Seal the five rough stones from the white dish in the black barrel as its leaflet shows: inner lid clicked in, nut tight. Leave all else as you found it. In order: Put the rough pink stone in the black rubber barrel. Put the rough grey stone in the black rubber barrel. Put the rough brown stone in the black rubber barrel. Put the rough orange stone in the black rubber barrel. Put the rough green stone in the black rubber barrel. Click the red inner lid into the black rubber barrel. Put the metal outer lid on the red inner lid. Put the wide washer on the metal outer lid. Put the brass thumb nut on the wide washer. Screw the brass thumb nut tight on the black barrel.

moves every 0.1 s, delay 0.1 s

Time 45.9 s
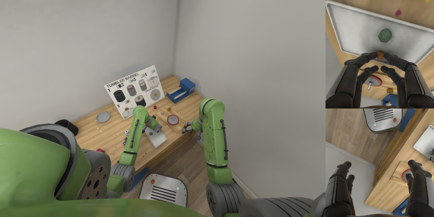C553 R550649316500600500408500538126t518426647i518574647m482574647r482426647e553614244 L491684343533594511428517567012t518515646i518487647m482491646r482509645e457637261

hold
Lt500495499
Li500507497
hold
hold
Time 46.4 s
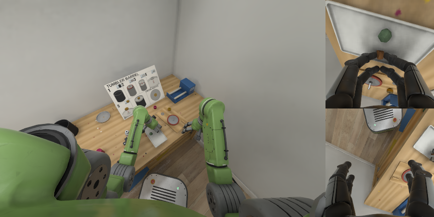C553 R550649316500600500408500538126t518426647i518574647m482574647r482426647e553614244 L491684343533594511428517567012t518515647i518487647m482493645r482508645e458637261

L499491499
L496480499500499500500
L484470499501497500500
L471466498501495501500
L459466497501494502500
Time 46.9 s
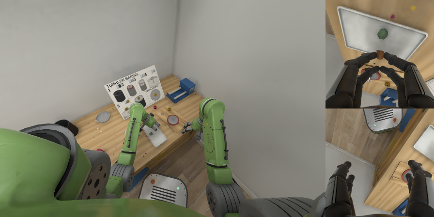C553 R550649316500600500408500538126t518426647i518574647m482574647r482426647e553614243 L484673343532594514425516565012t518515647i518487647m482493645r482508645e457635260

L451470497501494502500
L446475498501494501500e496493501
L445478498500494501500e496493504
L444480498500494502500e495492508
L442482498501494503500
